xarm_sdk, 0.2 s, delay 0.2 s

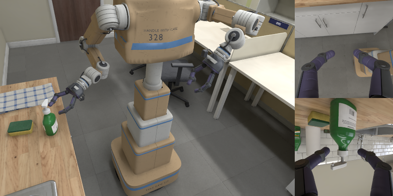R 153 -580 116, 43 -84 -31, 89 46 0, 60, tips 0 -39 146, 0 38 146. L 423 -47 294, -2 -60 -80, -100 4 0, 40, tips 0 29 146, 0 -27 147. Camera 960 -550 776, -69 37 -62, 43 90 7
right.set_servo_cartesian([152.9, -579.9, 116.1, -179.4, 71.7, 117.9])
right.set_gripper_position(405)
right.move_thumb(0.0, -38.8, 145.9)
right.move_index(0.0, 37.9, 146.4)
left.set_servo_cartesian([423.1, -46.9, 294.2, -180.0, -36.9, -92.0])
left.set_gripper_position(267)
left.move_thumb(0.0, 28.7, 146.3)
left.move_index(0.0, -27.4, 147.1)

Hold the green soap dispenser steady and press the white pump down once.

right.set_servo_cartesian([122.6, -520.7, 141.7, -179.5, 71.9, 117.8])
right.set_gripper_position(406)
right.move_thumb(0.0, -39.5, 145.9)
right.move_index(0.0, 38.4, 146.4)
left.set_servo_cartesian([423.1, -47.0, 294.1, -180.0, -36.9, -92.0])
left.set_gripper_position(266)
left.move_thumb(0.0, 28.8, 146.3)
left.move_index(0.0, -27.6, 147.0)
